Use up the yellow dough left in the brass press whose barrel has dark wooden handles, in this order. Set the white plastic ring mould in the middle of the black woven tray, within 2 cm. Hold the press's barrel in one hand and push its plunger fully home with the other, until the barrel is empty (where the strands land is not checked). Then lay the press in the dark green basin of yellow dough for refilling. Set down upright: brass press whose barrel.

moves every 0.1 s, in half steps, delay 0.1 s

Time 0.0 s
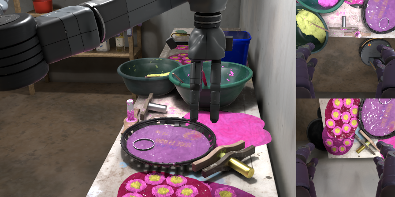C522 R532586455500600500517500599151t522413676i522587676m478587676r478413676e443536394 L479569592500600500483500401151t522588676i522412676m478412676r478588676e374514601

hold
R500504500 L500504500
R500516500e500516500 L500516500e500516500
R500532500e500534500 L500532500e500534500
R500546500e501544498 L500544500e500542500
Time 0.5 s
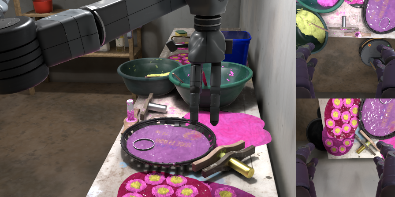C522 R532589455500600500517500599151t522413676i522587676m478587676r478413676e443537394 L479572592500600500483500401151t522588676i522412676m478412676r478588676e374515601

R500550500e500544497 L500548500e498540499
R498546499e500544497 L498546499e500540500
R498538499e500540500 L498540499e500540500
R500536500e500538500 L498536499e500540500
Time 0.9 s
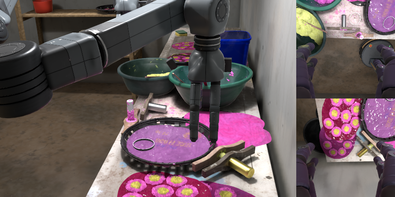C522 R532600455500600500517500599151t522413676i522587676m478587676r478413676e444547393 L479583592500600500483500401151t522588676i522412676m478412676r478588676e373525601

R500538500e500538500 L500538500e500540500
R500538500e500538500 L500538500e500540500
R500536500e500538500 L500536500e500540500
R500528500e500534503 L500528500e501538498
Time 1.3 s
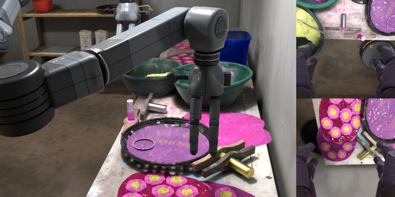C522 R532609455500600500517500599151t522413676i522587676m478587676r478413676e444556393 L479591592500600500483500401151t522588676i522412676m478412676r478588676e373534601

R500514500e500522503 L498514499e501526498
L498502499
R498498499
hold
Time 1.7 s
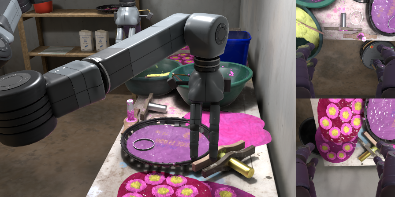C522 R532611455500600500517500599151t522413676i522587676m478587676r478413676e443561394 L479594592500600500483500401151t522588676i522412676m478412676r478588676e373539600

hold
hold
hold
hold
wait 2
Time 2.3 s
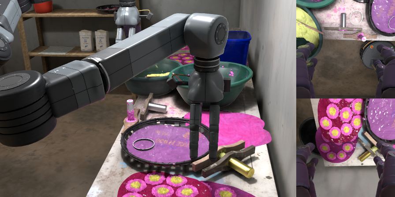C522 R532611455500600500517500599151t522413676i522587676m478587676r478413676e443561394 L479594592500600500483500401151t522588676i522412676m478412676r478588676e373539601

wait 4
R507500505504506498500t500502500i500499500m500499500r500501500 L505502479500506500500t500498500i500502500m500502500r500498500
R516498509507514497500t500510500i500490500m500490500r500510500 L511502456500512500500t500490500i500510500m500510500r500490500
R522498510510520497500t500512500i500488500m500488500r500512500 L515504433500516500500t500488500i500512500m500512500r500488500
R525498513511522495500t500511500i500489500m500489500r500511500 L521506414500522500500t500489500i500511500m500511500r500489500
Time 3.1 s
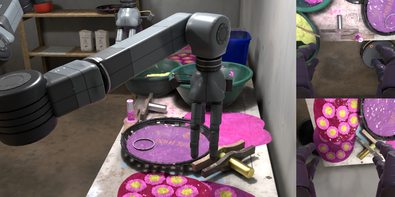C522 R534611457501600503524497597143t522419676i522581677m478581677r478419677e444561395 L480594585500600500477500403143t522581676i522419676m478419676r478581676e375540601

R527498514512522494500t500507499i500490499m500490499r500510499 L523506404500526500500t500493500i500511500m500511500r500489500
R527498514513522495500t500505500i500489500m500489500r500511500 L524508402500526500500t500495500i500511500m500511500r500489500
R520498509510518497500t500505500i500489500m500489500r500511500 L519506421500520500500t500495500i500511500m500511500r500489500
R514498508507512497500t500506500i500488500m500488500r500512500 L513504443498514499500t500494500i500511500m500511500r500489500
